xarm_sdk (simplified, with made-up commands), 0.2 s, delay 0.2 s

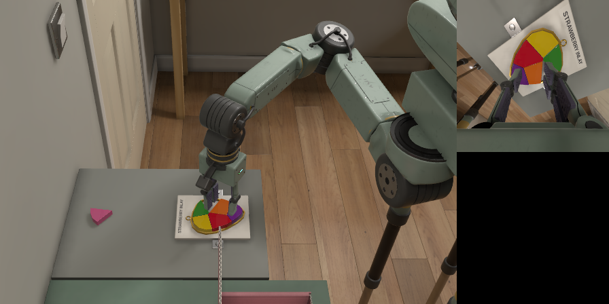R 568 -144 42, 0 0 -100, 72 -70 0, 41. Base. Camera 763 620 942, -19 -70 -69, -97 24 2
arm.set_servo_cartesian([568.2, -144.2, 42.3, 180.0, 0.1, 45.9])
arm.set_gripper_position(289)
base.move(0.0, 0.0, 0.0)

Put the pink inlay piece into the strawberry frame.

arm.set_servo_cartesian([616.1, -153.8, 55.3, 180.0, 0.1, 55.8])
arm.set_gripper_position(355)
